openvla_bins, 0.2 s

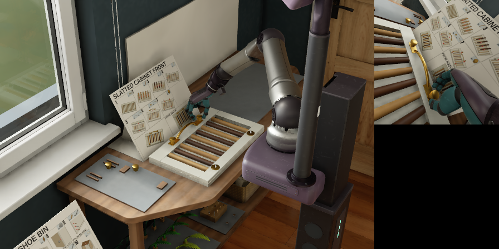R 50 -36 2457, 2 83 56, -100 6 -6, 28, tips 15 25 124, 24 68 125, 6 68 125, -10 40 65, -22 39 59. Base. Camera 1382, -1 -83 -55

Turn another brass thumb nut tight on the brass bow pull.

128 128 128 127 67 87 65 128 126 128 128 127 128 128 126 128 128 128 129 128 128 128 128 128 128
